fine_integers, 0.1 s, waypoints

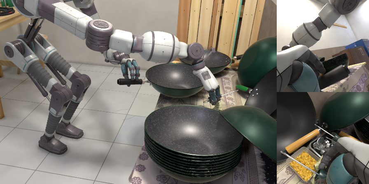R 1059 -73 654, 15 39 -91, 63 -75 -22, 25, tips 22 33 153, 30 79 155, 6 79 155. L 619 -94 663, 47 -63 -62, -58 31 -75, 53, tips 21 -21 153, 30 -94 155, 6 -95 154. Base. Camera 1251 -1411 1347, -36 81 -46, 91 42 2
105904,-7265,65364,-26382,-8969,-3874,2516,2172,3335,15318,3048,7898,15477,618,7884,15474,61938,-9384,66326,-11980,24099,-12792,5271,2144,-2130,15312,2952,-9396,15466,617,-9485,15434,0,0,0

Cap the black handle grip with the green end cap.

103678,-7021,63437,-26114,-10113,-3195,1017,2358,5577,14651,2988,6462,15007,646,7079,15166,61930,-9380,66326,-11990,24171,-12728,5214,2148,-2117,15311,2947,-9391,15469,613,-9501,15439,88,-53,5
